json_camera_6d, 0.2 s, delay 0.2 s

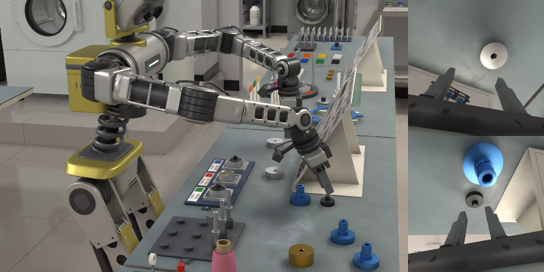R 323 132 1737, 42 84 35, -13 -32 94, 34. L 271 -19 2143, 2 95 33, 7 -33 94, 76. Base. Camera 1567, -2 -95 -32
{"right": {"position": [0.323, 0.132, 1.737], "rotation": [-0.896, 0.444, 0.022, -0.135, -0.319, 0.938], "gripper": 0.034}, "left": {"position": [0.271, -0.019, 2.143], "rotation": [-0.997, -0.005, 0.075, 0.073, -0.327, 0.942], "gripper": 0.076}, "base": [0.000, 0.000, 0.000]}

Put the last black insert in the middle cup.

{"right": {"position": [0.323, 0.155, 1.745], "rotation": [-0.896, 0.443, 0.022, -0.135, -0.319, 0.938], "gripper": 0.034}, "left": {"position": [0.271, -0.019, 2.143], "rotation": [-0.997, -0.005, 0.075, 0.073, -0.327, 0.942], "gripper": 0.076}, "base": [0.000, 0.000, 0.000]}
